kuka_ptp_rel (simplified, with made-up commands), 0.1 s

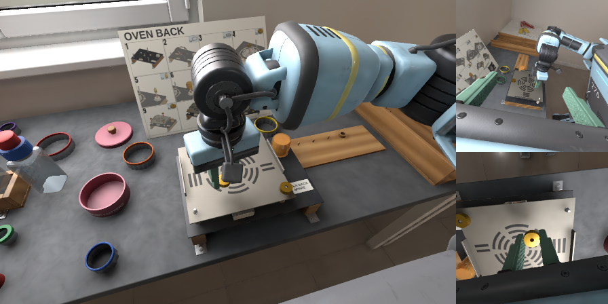R joints 120 26 -88 112 -87 93 -103, 432 -71 935, -1 -1 -100, -15 99 0, 24. L joints 96 42 -19 92 -57 91 -32, 499 209 1219, 0 -95 -33, -100 0 0, 110. Torso joints 387. Base. Head -14 49. Camera 197 -20 1287, 64 -16 -75, -25 -97 0

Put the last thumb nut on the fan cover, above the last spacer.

R: PTP_REL {A1 -0.10, A2 -2.41, A3 -0.01, A4 -0.92, A5 -0.08, A6 0.15, A7 -2.26}
R: GRIP(0.0)
